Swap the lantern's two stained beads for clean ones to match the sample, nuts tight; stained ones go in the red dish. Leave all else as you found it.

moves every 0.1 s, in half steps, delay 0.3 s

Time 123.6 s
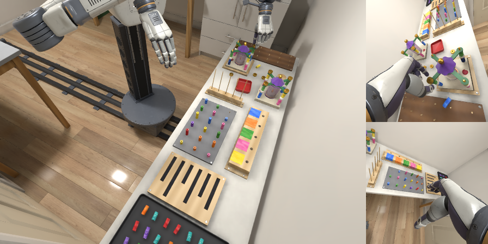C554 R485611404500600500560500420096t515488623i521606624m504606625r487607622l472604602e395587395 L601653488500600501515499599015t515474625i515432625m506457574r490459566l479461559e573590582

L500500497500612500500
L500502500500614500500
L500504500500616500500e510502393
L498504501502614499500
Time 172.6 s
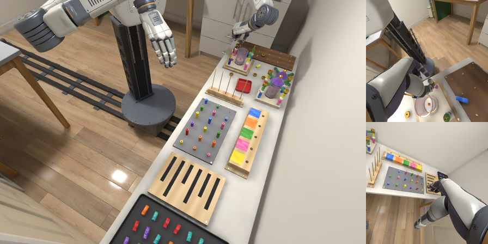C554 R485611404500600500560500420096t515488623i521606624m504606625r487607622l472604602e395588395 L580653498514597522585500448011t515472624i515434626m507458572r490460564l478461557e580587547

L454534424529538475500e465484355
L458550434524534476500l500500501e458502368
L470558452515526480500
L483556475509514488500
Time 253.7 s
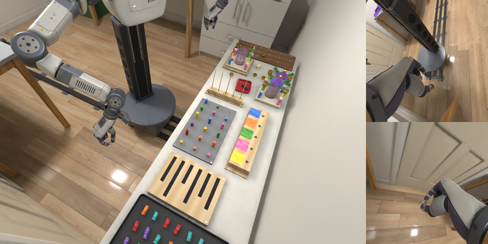C554 R421703367505600493423500436004t515533625i515561625m506544567r490541560l478541554e371612405 L550673563517599502598483511012t515473624i515434625m506457574r490460566l479461559e523605626

R520482515499490498500
R533470523499484498500
R543460530500480497500
R554450537499474496500
R562442540499470496500
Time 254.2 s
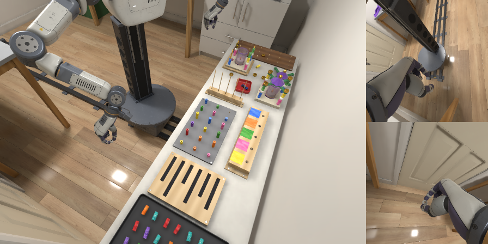C554 R425700370507600493427500432004t515533625i515561625m506544567r490541560l478541554e370611405 L550673563517599502598483511012t515473624i515434625m506457574r490460566l479461559e523605626

R567438544499468496500
R571436546498466494500
R573436547498466494500
R571438546501466494500m501500500
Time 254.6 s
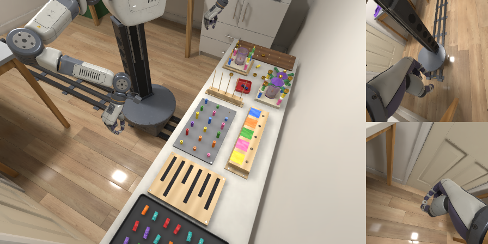C554 R439687379511599494445502417004t515533625i515561625m506544567r490541560l478541554e371608404 L550673563517599502598483511012t515473624i515434625m506457574r490460566l479461559e523605626

R573436547502466496500
R571436546501466494500i501495498e529478485
R573436547501464494500i501495499
R571438549501464494500
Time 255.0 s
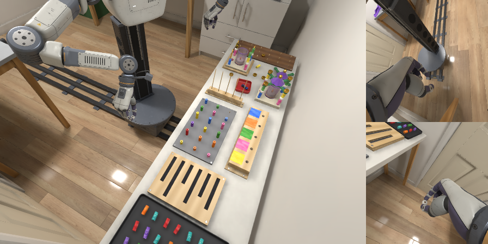C554 R452675388516599497464503407004t515533625i515561625m507544567r490541560l478541554e375606402 L550673563517599502598483511012t515473624i515434625m506457574r490460566l479461559e523605626

R571438546502466493500i500496499
R571438546503466495500
R573444547503468495500
R575450551502468496500
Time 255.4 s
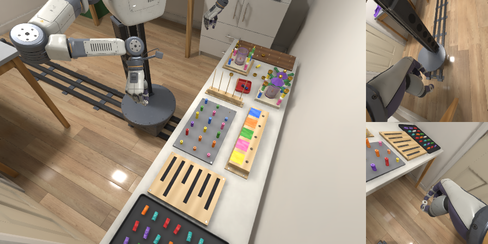C554 R468662398520598502489504401004t515533625i516560625m507544567r490541560l478541554e382601399 L551673563517599502598483511012t515473624i515434625m506457574r490460566l479461559e524604626

R577458554501468494500
R578468558502470493500
R581478561503470495500
R582484563503470495500e579492497
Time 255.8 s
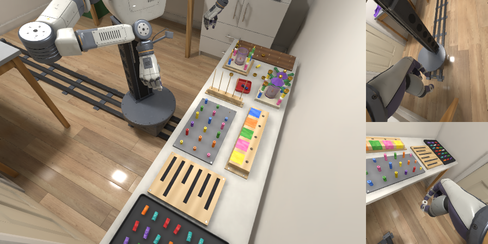C554 R483651409522597508513505401004t515533625i516560625m507544567r490541560l478541554e394599396 L550673563517599502598483511012t515473624i515434625m506457574r490460566l479461559e524604626

R583488564503472495500
R583492564505474493500
R585492566505472493500
R583494564503472495500
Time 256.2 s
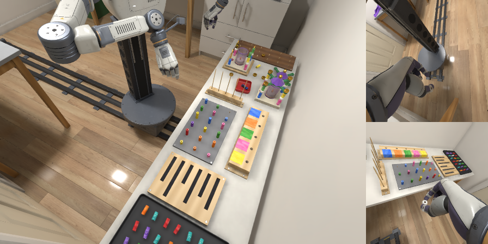C554 R500647423523596515534507406004t515533625i516560625m507544567r490541560l478541554e410597395 L550673563517599503598483511012t515473624i515434625m506457574r490460566l479461559e523605626

R585492566503472495500
R585492566505474496500
R583492567505474496500
R583494567506472495500t501506498i501495498
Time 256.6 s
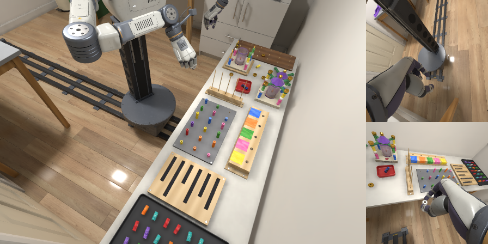C554 R518646437522595522552508415004t515533625i516560625m507544567r490541560l478541554e427598398 L550673563517599503598483511012t515473624i515434625m506457574r490460566l479461559e523605626

R585494566506472495500t501507498i501494498m500500499
R583492564505472496500t501506498i501495499
R583492564505474496500t501507498i501494499r500501499l500500499
R582494563505474496500t501508498i501493498m500500499r500501498
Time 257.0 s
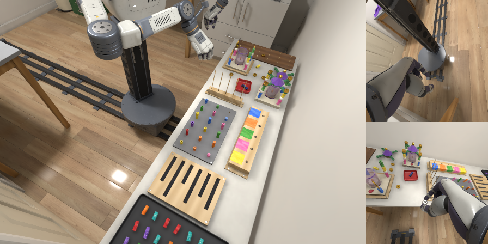C554 R535645452519593531568510427004t516533625i516560625m507544567r490541560l478541554e443599404 L550673563517599503598483511012t515473624i515434625m506457574r490460566l479461559e523605626

R576498558505476496500i501491497m500501498l500501498
R568500551505480496500t500509497i501490497m500501498r499501498
R560504544503482498500t501510497m500501498l500501498
R552508538502484499500t501511497m500500498r500501498
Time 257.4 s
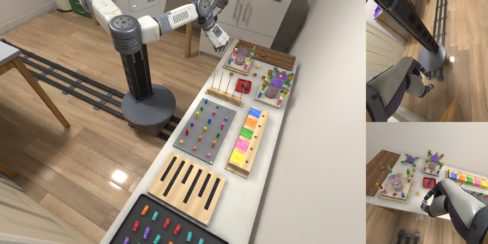C554 R552643465514592537581511442004t516534625i516560625m507544566r490542558l478541553e457599413 L551673563517599503598483511012t515473624i515434625m506457574r490460566l479461559e523605626

R545512531502488499500
R537512527502490499500t501507498i501494498
R530512522500492500500t501504499i501496499m499500501r500499501l501499501
R526510517499494498500m499499503r500499502l501499502
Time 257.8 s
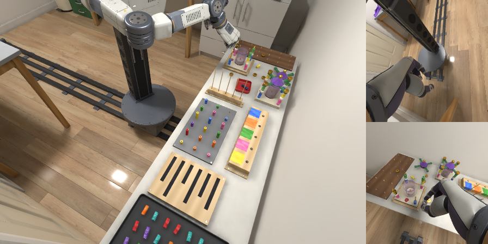C554 R563645474510591540587511452004t515534625i516560625m507545563r490543556l478542551e466600421 L551673563517599502598483511012t515473624i515434625m506457574r490460566l479461559e523605626

R520508512499496498500r500499503l501499503
R512506509m500499503
R507502505500498500500
R504500502
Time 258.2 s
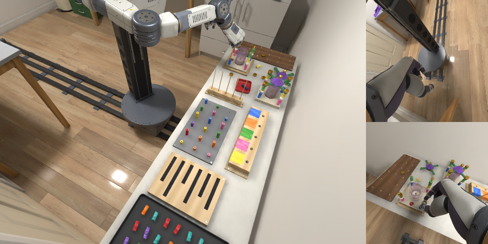C554 R569647478508591540589511457004t516533625i516560625m506544565r490542558l479541553e470601427 L551673563517599502598483511012t515473624i515434625m506457574r490460566l479461559e523605626

hold
hold
R499502498
R499506498
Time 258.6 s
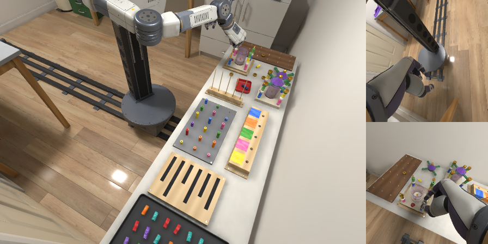C554 R570647479508591540590511457004t516533625i516560625m506543567r490542559l479541554e471601428 L550673563517599502598483511012t515473624i515434625m506457574r490460566l479461559e523605626

R500510497501500502500
R502512499
R502514499501498502500
R500516500
R500514500
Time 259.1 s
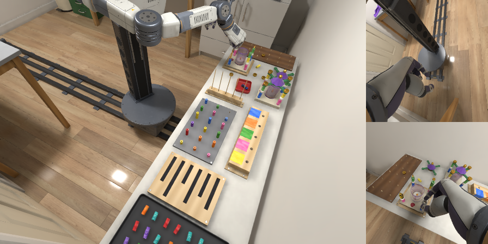C554 R570649478508591540590512457004t516533625i516560625m506543567r490542559l479541554e471602428 L550673563517599502598483511012t515473624i515434625m506457574r490460566l479461559e523605626

R500512500
R500508500
hold
R500502497
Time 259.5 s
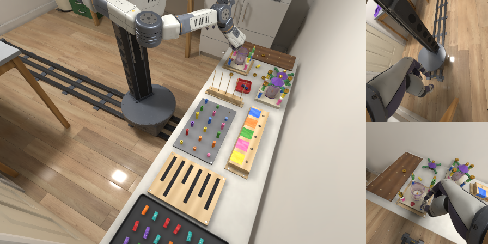C554 R570652478507591541590512458004t516533625i516560625m506543567r490542559l479541554e471604428 L550673563517599502598483511012t515473624i515434625m506457574r490460566l479461559e523605626

hold
R500502500
hold
hold
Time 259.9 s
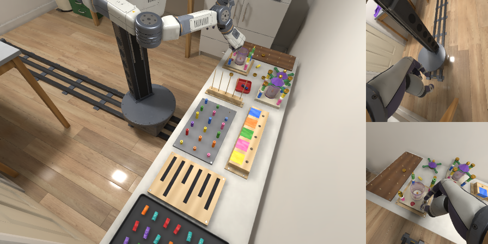C554 R570653478507591541590512458004t516533625i516560625m506543567r490542559l479541554e471604428 L550673563517599502598483511012t515473624i515434625m506457574r490460566l479461559e523605626

hold
R500510500
R500520500
R500532500
R500540500
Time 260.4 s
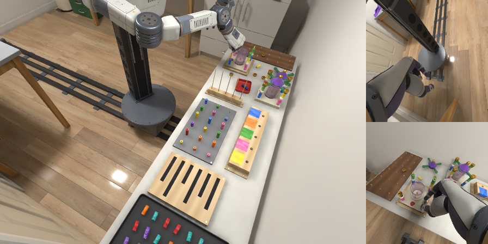C554 R570653478507591541590512458004t516533625i516560625m506543567r490542559l479541554e471605428 L550673563517599502598483511012t515473624i515434625m506457574r490460566l479461559e523605626

R500542500
R500538500
R500530500
R500520500
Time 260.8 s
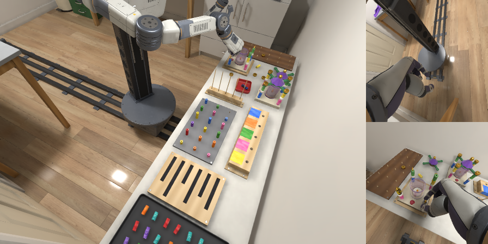C554 R570661478507591541590512458004t516533625i516560625m506543567r490542559l479541554e471609429 L550673563517599502598483511012t515473624i515434625m506457574r490460566l479461559e523605626

R500510500
hold
R500502500
hold
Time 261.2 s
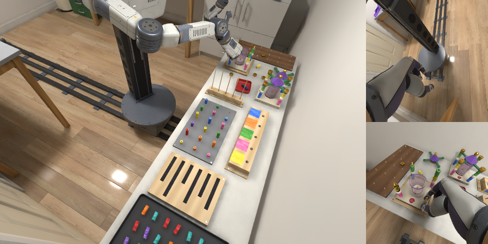C554 R570666478507591541590512458004t516533625i516560625m506543567r490542559l479541554e470611430 L550673563517599502598483511012t515473624i515434625m506457574r490460566l479461559e523605626

hold
hold
Rt500502499i500498499
Rt499500500i500499500
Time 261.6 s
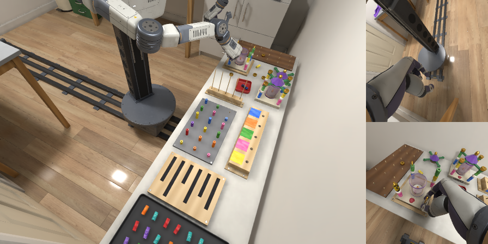C554 R570666478507591541590512458004t516533625i516560625m506543567r490542559l479541554e470611430 L550673563517599502598483511012t515473624i515434625m506457574r490460566l479461559e523605626

Rt500498500i500502500
Rt500496500i500504500
Rt500491500i499509500m500500502r500499502l500500501
Rm500499503r500498503l500498503
Rt500495500i499505500m500500505r500498503l500499504
